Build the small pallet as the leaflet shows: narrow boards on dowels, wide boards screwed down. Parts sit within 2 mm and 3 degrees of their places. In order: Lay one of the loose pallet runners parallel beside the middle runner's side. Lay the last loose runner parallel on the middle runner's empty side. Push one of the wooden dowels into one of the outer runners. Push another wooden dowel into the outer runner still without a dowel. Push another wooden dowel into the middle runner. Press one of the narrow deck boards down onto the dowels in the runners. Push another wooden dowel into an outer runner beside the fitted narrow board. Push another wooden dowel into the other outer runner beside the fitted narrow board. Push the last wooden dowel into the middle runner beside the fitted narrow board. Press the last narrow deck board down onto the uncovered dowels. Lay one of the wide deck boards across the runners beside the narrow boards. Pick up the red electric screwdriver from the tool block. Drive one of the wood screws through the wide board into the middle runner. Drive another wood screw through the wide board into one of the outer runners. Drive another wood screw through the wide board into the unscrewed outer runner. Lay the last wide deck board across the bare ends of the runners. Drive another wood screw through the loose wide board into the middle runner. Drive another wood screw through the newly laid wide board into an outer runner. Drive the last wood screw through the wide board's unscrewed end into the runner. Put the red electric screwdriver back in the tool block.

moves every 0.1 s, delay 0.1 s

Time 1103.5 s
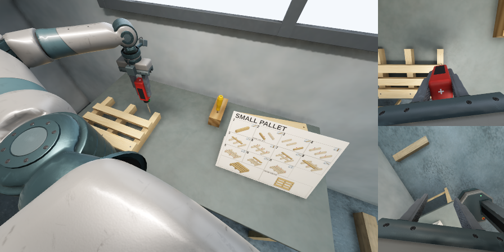C554 R677602222500600500414500448076e640547147 L443621388500600500597500476042e370550344 E537554

B518547576
L498499500 B519548578
B519549578
B518548578
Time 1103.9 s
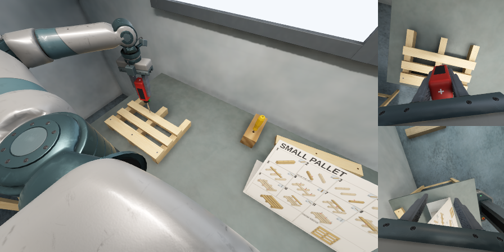C554 R677602222500600500414499448076e640547146 L443620388500600500597500476042e370550344 E537554

B517547576
B517544572
B516541566
B514536558
